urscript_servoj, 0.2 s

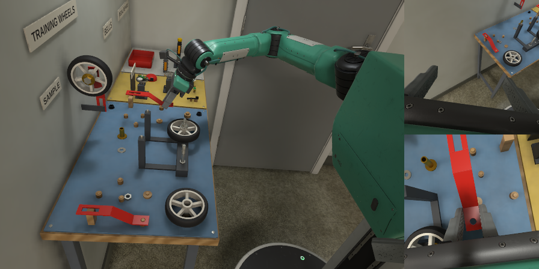R joints 62 74 -66 113 -114 70 41, 587 -419 920, 45 0 -89, -1 -100 -1, 26. L joints 27 72 30 144 -80 90 16, 378 315 1208, 70 -39 -59, -59 -79 -18, 110. Torso joints 597. Base. Camera 552 392 1413, -11 -79 -61, -99 4 13
servoj([1.0894, 1.2942, -1.1456, 1.9787, -1.9962, 1.2185, 0.7173]) # right
rq_move(196) # right
servoj([0.4657, 1.2497, 0.5256, 2.5117, -1.3889, 1.5718, 0.2789]) # left
rq_move(0) # left
set_torso([0.597])
set_base([0.000, 0.000, 0.0000])

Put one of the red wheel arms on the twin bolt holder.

servoj([1.1397, 1.2484, -1.1685, 2.0819, -2.0279, 1.3033, 0.8486]) # right
rq_move(255) # right
servoj([0.4672, 1.2513, 0.5254, 2.5105, -1.3872, 1.5712, 0.2790]) # left
set_base([0.000, 0.000, -0.0004])
